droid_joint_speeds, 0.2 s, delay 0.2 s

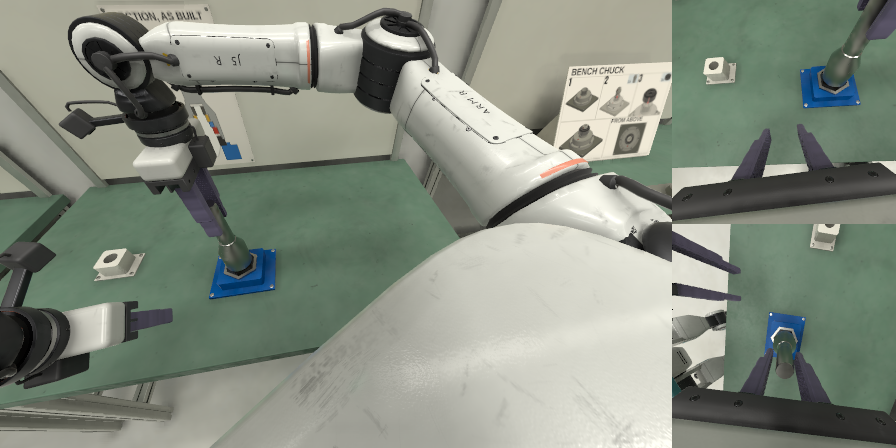R joints 104 19 -94 80 -77 93 2, 506 -73 993, 0 0 -100, 85 -52 0, 39. L joints 56 40 -58 126 -127 93 46, 456 104 901, 41 -21 -89, -44 -90 0, 49. Torso joints 332. Base. Camera 131 -52 1301, 52 -45 -73, -65 -76 0

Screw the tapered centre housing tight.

[-0.09, 0.00, 0.13, 0.01, -0.10, 0.08, -2.01, 0.69, 0.00, 0.00, 0.00, 0.00, 0.00, 0.00, 0.00, 0.62, 0.000, 0.000, 0.000, 0.00]
